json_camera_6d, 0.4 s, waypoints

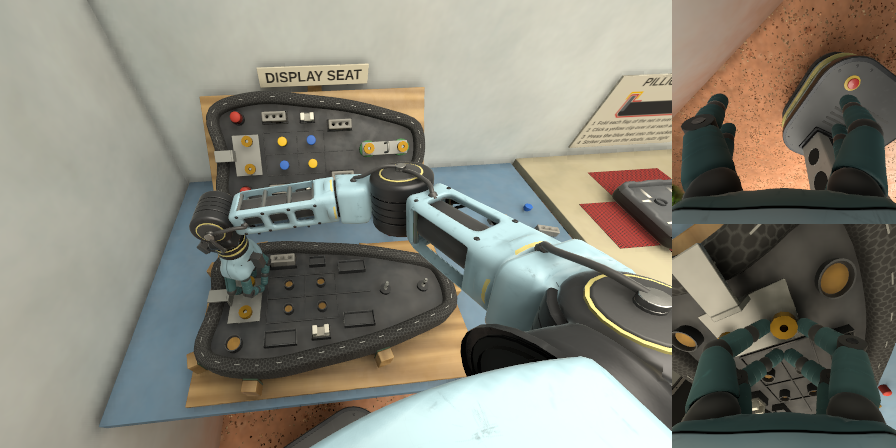R -184 134 620, 8 66 75, 28 -73 62, 25, tips 18 -20 130, 19 21 131, -19 7 128, -19 -8 128. L -285 789 599, 0 64 77, 54 -64 54, 112, tips 19 66 131, 19 -66 131, -19 -66 131, -19 66 131. Base. Head -29 50. Camera 1451, 0 -64 -77
{"right": {"position": [-0.184, 0.134, 0.620], "rotation": [-0.956, -0.160, 0.245, 0.281, -0.734, 0.618], "gripper": 0.025, "thumb": [0.018, -0.020, 0.130], "index": [0.019, 0.021, 0.131], "middle": [-0.019, 0.007, 0.128], "ring": [-0.019, -0.008, 0.128]}, "left": {"position": [-0.285, 0.789, 0.599], "rotation": [-0.841, -0.414, 0.348, 0.541, -0.644, 0.541], "gripper": 0.112, "thumb": [0.019, 0.066, 0.131], "index": [0.019, -0.066, 0.131], "middle": [-0.019, -0.066, 0.131], "ring": [-0.019, 0.066, 0.131]}, "base": [0.000, 0.000, 0.000], "head": [-0.501, 0.872]}

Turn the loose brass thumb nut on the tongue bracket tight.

{"right": {"position": [-0.188, 0.121, 0.631], "rotation": [-0.755, 0.551, -0.355, -0.652, -0.579, 0.489], "gripper": 0.033, "thumb": [0.018, -0.025, 0.131], "index": [0.019, 0.025, 0.131], "middle": [-0.019, 0.022, 0.130], "ring": [-0.019, -0.023, 0.131]}, "left": {"position": [-0.285, 0.789, 0.599], "rotation": [-0.841, -0.415, 0.347, 0.541, -0.643, 0.542], "gripper": 0.112, "thumb": [0.019, 0.066, 0.131], "index": [0.019, -0.066, 0.131], "middle": [-0.019, -0.066, 0.131], "ring": [-0.019, 0.066, 0.131]}, "base": [0.000, 0.000, 0.000], "head": [-0.501, 0.872]}
